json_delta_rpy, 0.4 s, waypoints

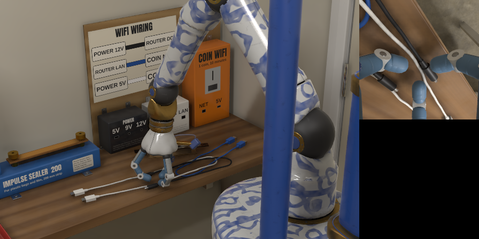R 414 195 12, -1 11 -99, -58 81 9, 29, tips 0 -23 133, 20 11 132, -20 11 132. Base. Camera -832 681 790, 83 -37 -41, -41 -91 -2

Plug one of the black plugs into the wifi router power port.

{"arm": {"position": {"x": 0.2, "y": 0.2, "z": -13.1}, "rotation": {"roll": -0.3, "pitch": -0.4, "yaw": 0.5}, "grip": 0.20, "thumb": {"thumb_x": 0.0, "thumb_y": 0.2, "thumb_z": -0.8}, "index": {"index_x": -0.4, "index_y": 0.4, "index_z": -0.1}, "middle": {"middle_x": 0.4, "middle_y": 0.4, "middle_z": -0.1}}, "base": {"forward": 0.1, "left": 0.0, "turn_left": 0.0}}
